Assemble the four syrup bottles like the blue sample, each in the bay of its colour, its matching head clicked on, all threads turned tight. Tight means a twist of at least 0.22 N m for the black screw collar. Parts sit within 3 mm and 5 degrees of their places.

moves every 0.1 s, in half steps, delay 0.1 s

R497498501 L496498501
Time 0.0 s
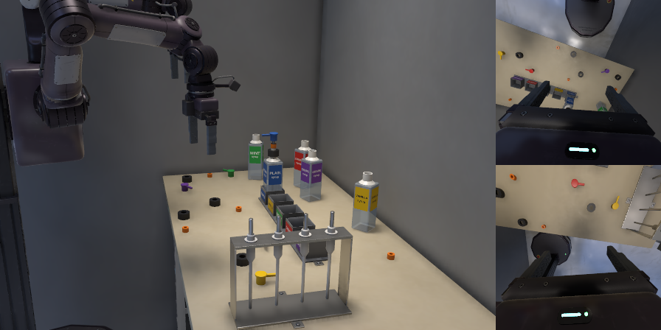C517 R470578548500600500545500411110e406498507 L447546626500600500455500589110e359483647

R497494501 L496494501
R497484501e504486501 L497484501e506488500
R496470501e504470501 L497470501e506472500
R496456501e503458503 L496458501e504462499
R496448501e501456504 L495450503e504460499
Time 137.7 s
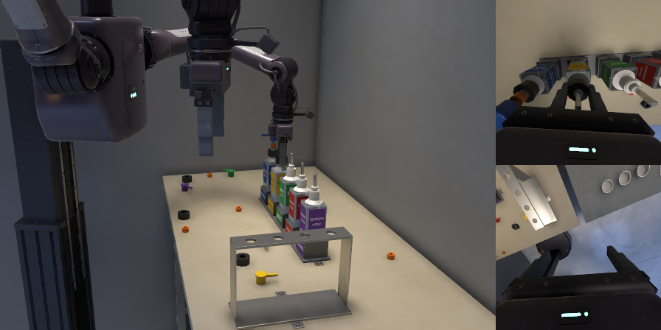C517 R484546435500600500492500400110e408467432 L526611628500600500488500401037e464514658

L498502499500606500500
L498502499500606500500
L497502501499606502500
L497502501499606502500
L497502501500606500500
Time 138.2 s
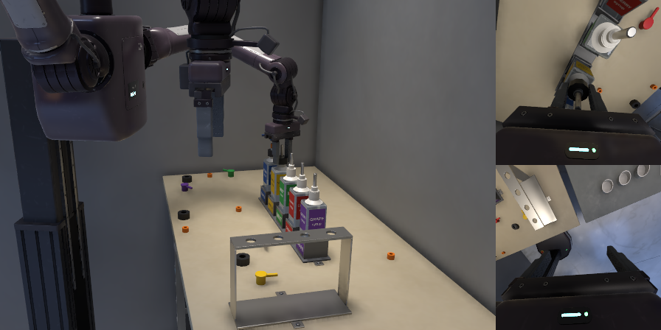C517 R484546435500600500492500400110e409466432 L526611628500600501410500457037e465511657

L496502501500606500500
L496502501500606500500
L497502501500582500500
L497502501499538502500
hold
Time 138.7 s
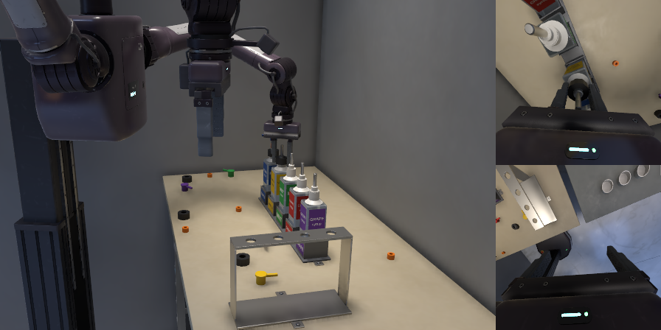C517 R484546435500600500492500400110e408466432 L526611628500600501406500533037e465509656

hold
L497500501498500499510
hold
hold
hold
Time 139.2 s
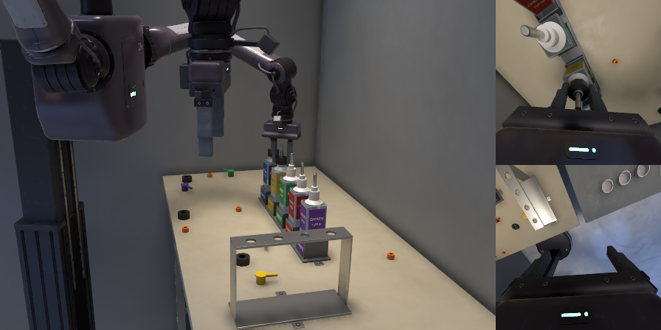C517 R484546435500600500492500400110e409466432 L526611628500600500406500533047e465509656

L498500499
hold
L498498499500492500500
L497498501500456500500
L497498501500418500500
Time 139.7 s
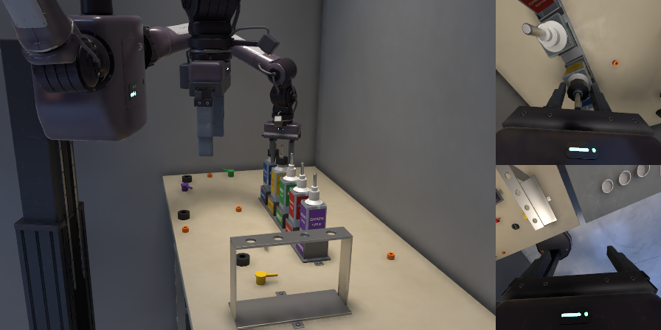C517 R484546435500600500492500400110e408466432 L526611628500600500402500519047e465510657

L498498499500400500500
L498498499500396500500
L498498499500396500500
L498498499500396500500
L498498499500396500500e503504499
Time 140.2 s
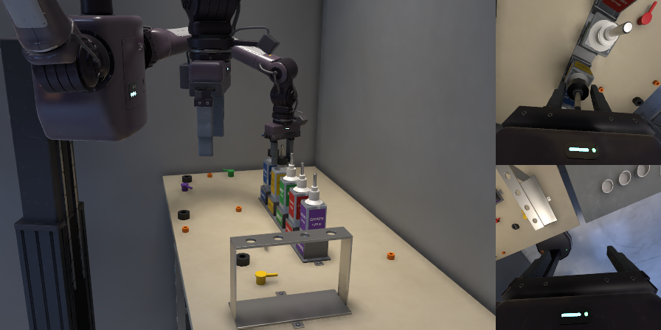C517 R484546435500600500492500400110e408466432 L526611628500600500429500430047e464514658

L498498499500396500500
L498498499500396500500
L496500501500396500500
L497498501500396500500
L497498501500396500500e503504499
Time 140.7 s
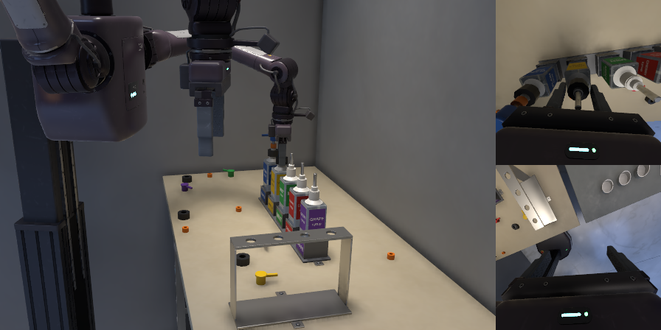C517 R484546435500600500492500400110e408466432 L526611628500600500520500402047e463517658

L498498499500396500500
L499498497500396500500
L498500499502398501500
L498498499502398501500
L498498499500396500500
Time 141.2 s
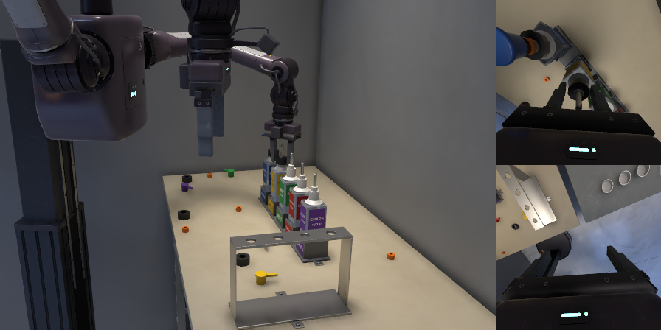C517 R484546435500600500492500400110e408466432 L526611628500600500596500472047e463519658

L497498501500396500500e502502501
L496500501500396500500
L499498497500396500500
L496498499500396500500
L498498499500396500500
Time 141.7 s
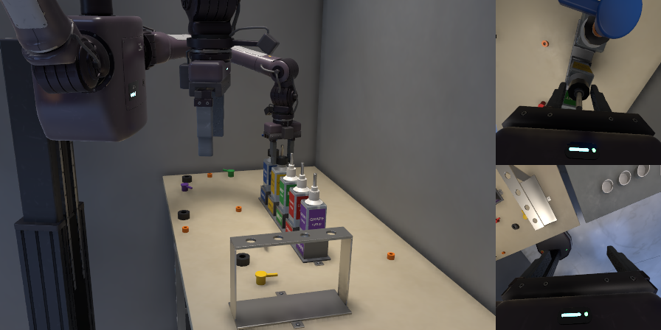C517 R484546435500600500492500400110e408466432 L526611628500600500582500557047e462521659

L497500501500398500500e505492497
L497498501500404500500
L498498499500440500500
L498500499500478500500
L498498499
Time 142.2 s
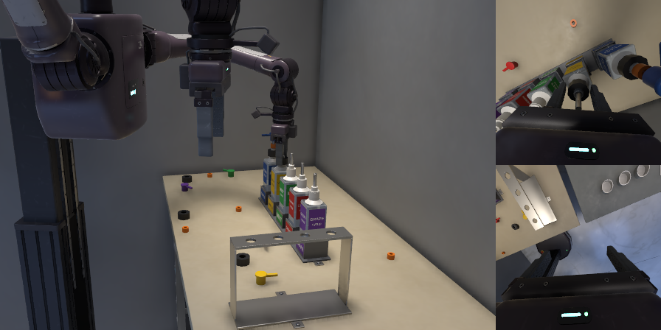C517 R484546435500600500492500400110e409466432 L526611628500600500529500596047e462520659

hold
L497498501500502500481
L498498499
hold
hold
hold
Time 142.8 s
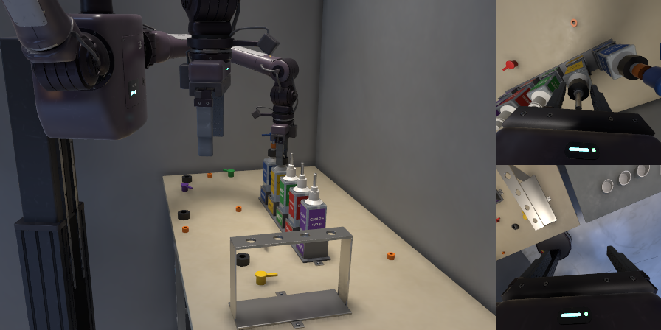C517 R484546435500600500492500400110e409466432 L526611628500600500530500595038e462520659

hold
L497498501500506500500
L497498501500544500500
L498498499500582500500e507490498
L498500499501600498500
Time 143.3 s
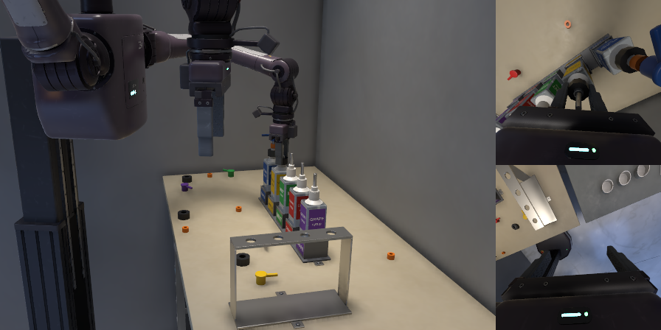C517 R484546435500600500492500400110e409466432 L526611628500600500566500575037e463519659

L496500499501604498500
L496500499500604500500
L498500499500604500500e509490492
L498500499500604500500
L498500499500606500500
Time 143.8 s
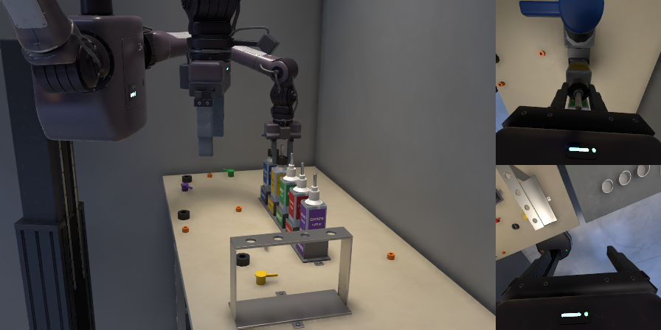C517 R484546435500600500492500400110e408467432 L526611628500600500600500495037e463517658

L496500499500604500500
L496500499500604500500e506488496
L496500499500606500500
L498500499500604500500
L498500499499604502500
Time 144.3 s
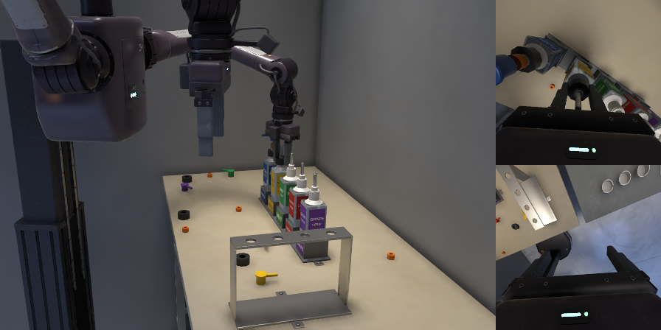C517 R484546435500600500492500400110e408467432 L526611628500600500551500414037e464515658

L498500499499604502500e511486491
L497500501500604500500
L496500501500604500500
L496500499500604500500
L498500499500602500500
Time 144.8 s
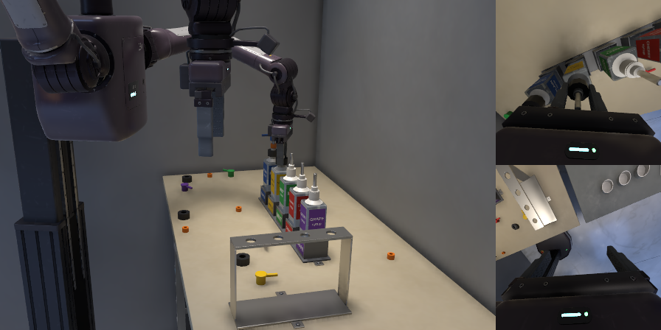C517 R484546435500600500492500400110e408466432 L526612628500600501456501410037e464512657

L497502501498590499500
L497500501497574501500
L496500501500558500500
L496500499500542500500
L496500499500526500500
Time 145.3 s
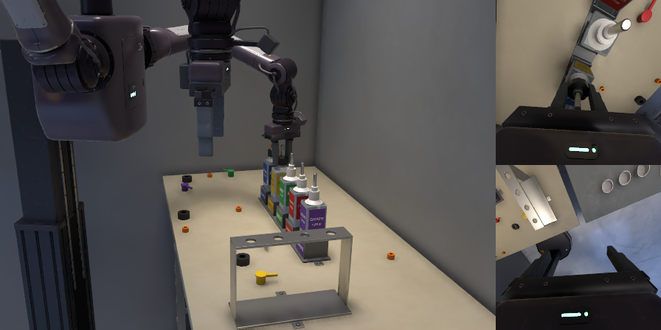C517 R484546435500600500492500400110e409466432 L526612628500600500411500454038e464511657

hold
hold
L497500497500504500517
hold
hold
hold
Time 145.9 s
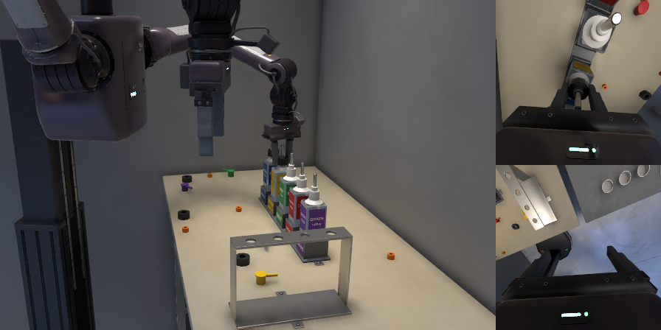C517 R484546435500600500492500400110e408466432 L526612628500600500410500457053e464511657

hold
hold
L499496502
L497482501
L498462499
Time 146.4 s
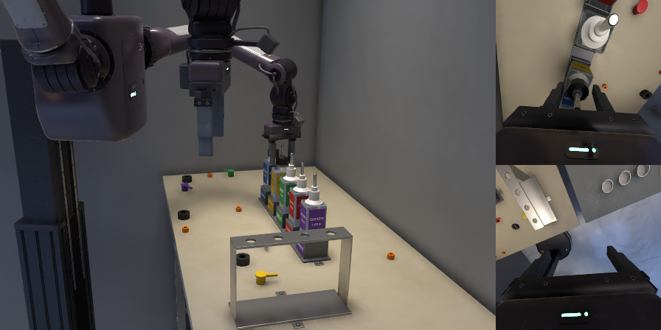C517 R485546435500600500492500400110e408466432 L526609628500600500410500457055e464511657

L497432497500496500500
L496410494500490500500
L490408478500480500500
L484420459500472500500e503468490
L475452433502468501500e514466482
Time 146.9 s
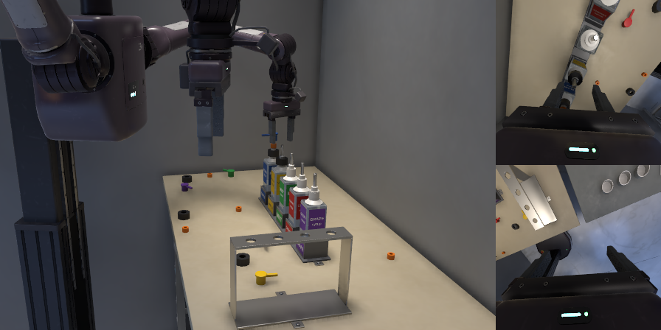C517 R484546435500600500492500400110e408466432 L523588621501600500418501442055e460504658

L469488412501466503500e524478478
L466516403499464502500
L467530401500464500500
L465540405500464500500
L465544407498464499500
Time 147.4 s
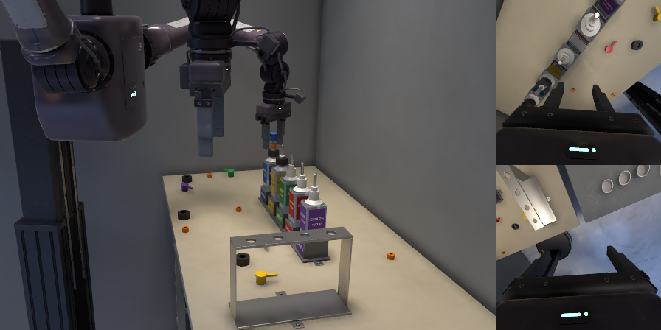C517 R485546435500600500492500400110e409466432 L515593598500600501439501421055e469503651

L464548409498464499500
L466550409498464499500e553516446
L468552410498462499500
L469554412500462500500
L469556414500464500500
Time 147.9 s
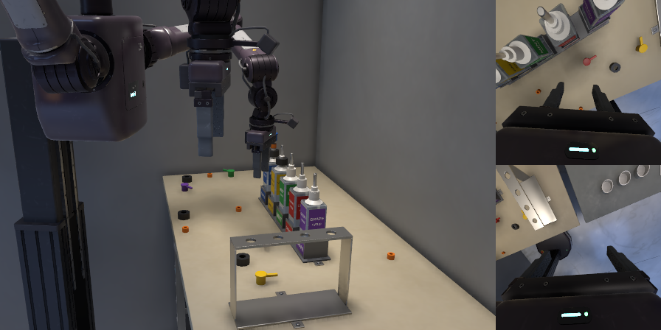C517 R484546435500600500492500400110e408466432 L505609570500600501473501404055e484509636

L470558417498464499500
L469560419498464499500
L471564421500464500500
L473572426500464500500
L475578435499464497500
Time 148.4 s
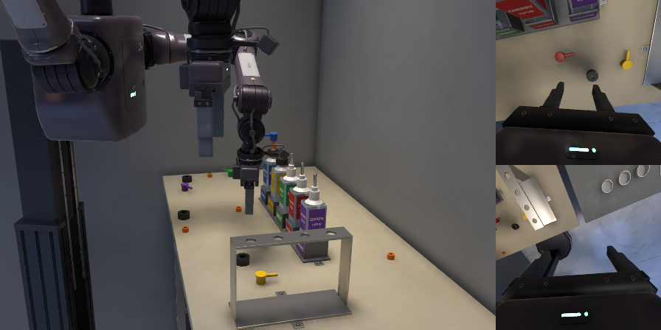C517 R484546434500600500492500400110e408466432 L498626550499600501504501400055e493523615

L480580452499470497500
L487578469498476499500
L494560487498486499500
L496536499500494500500
L499516502
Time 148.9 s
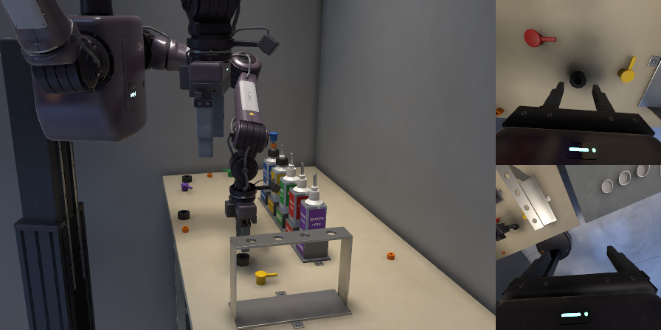C517 R484546435500600500492500400110e408466432 L495644542499600501523501403055e493537605

hold
hold
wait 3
L499498504
hold
L499498504
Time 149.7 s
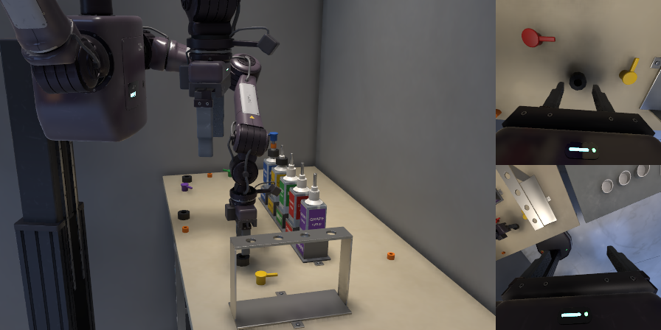C517 R484546435500600500492500400110e408466432 L496644542499600500523501403055e493537605

hold
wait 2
L497508503
L497516503
L497522503
L497526501
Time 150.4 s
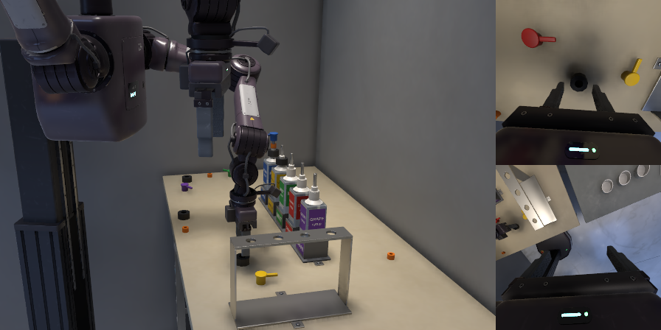C517 R484546435500600500492500400110e408466432 L496647542499600501523501403055e493539605

L497528501
L499526502
L499522502
L497516501
L497508501
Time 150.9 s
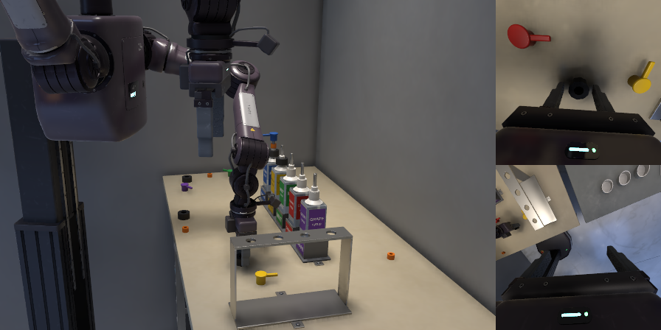C517 R484546434500600500492500400110e408466432 L495654542499600501523501403055e492543603

hold
hold
L497498501498500499476
hold
hold
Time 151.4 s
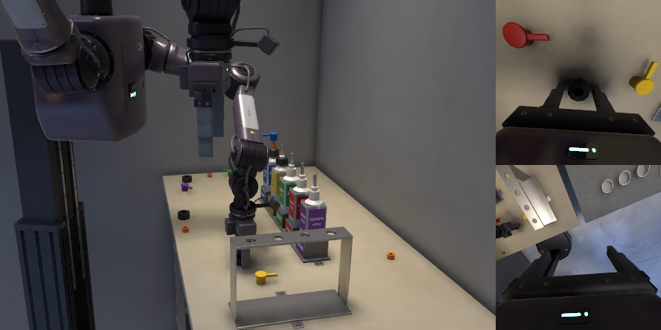C517 R484546434500600500492500400110e408466432 L495655542500600500523500403055e492543604

hold
hold
hold
L499496502
L499484502
L499466502500500500490
